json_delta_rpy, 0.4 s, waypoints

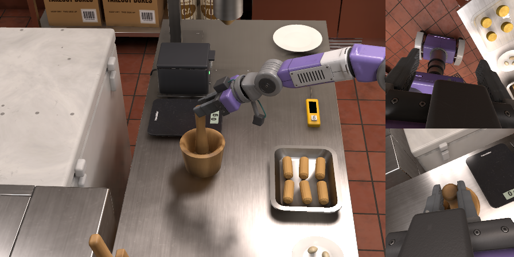R 340 -780 1111, 40 -70 -60, -87 -49 0, 25. L 464 -43 1182, 0 0 -100, 0 -100 0, 94. Camera 1160 211 2163, -47 -59 -66, -76 65 -4

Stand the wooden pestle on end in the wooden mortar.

{"right": {"position": {"x": -0.8, "y": 0.7, "z": -24.3}, "grip": 0.21}, "left": {"position": {"x": -0.1, "y": 0.1, "z": 0.1}}}
